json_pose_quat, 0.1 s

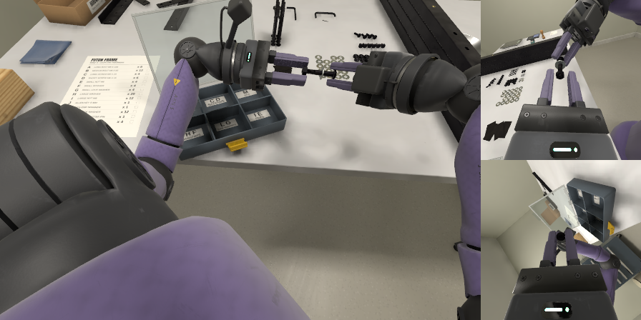R 426 193 166, 6 90 -43, -44 -36 -82, 14. L 391 241 163, 64 -77 -1, -73 -60 -33, 22. Camera 110 56 404, 34 41 -85, 76 -65 0
{"right": {"position": [0.426, 0.193, 0.166], "rotation": [0.525, -0.820, 0.208, 0.095], "gripper": 0.014}, "left": {"position": [0.391, 0.241, 0.163], "rotation": [0.189, 0.583, -0.407, 0.677], "gripper": 0.022}}

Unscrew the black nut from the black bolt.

{"right": {"position": [0.427, 0.193, 0.166], "gripper": 0.000}, "left": {"rotation": [0.019, 0.463, -0.537, 0.705]}}
